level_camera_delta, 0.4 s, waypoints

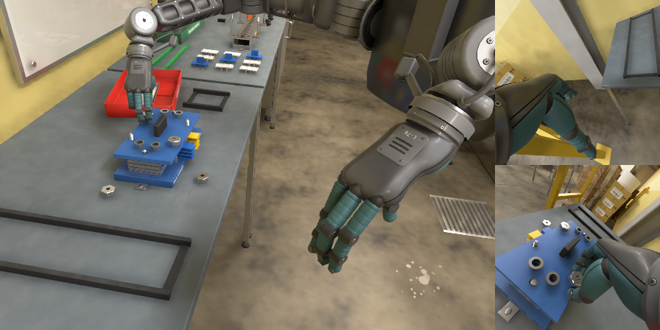R -236 448 880, 1 100 0, 5 0 -100, 34, tips 15 22 124, 24 71 126, 6 71 125, -10 41 64. L 146 304 325, 0 100 0, 85 0 53, 96, tips 15 12 123, 21 -106 124, 4 -106 125, -12 -107 122. Base. Camera 533, 3 56 83, 100 -5 0

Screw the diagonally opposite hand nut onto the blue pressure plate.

R500499499499439500488t500507500i500495500m500495500r500500502 L500500500
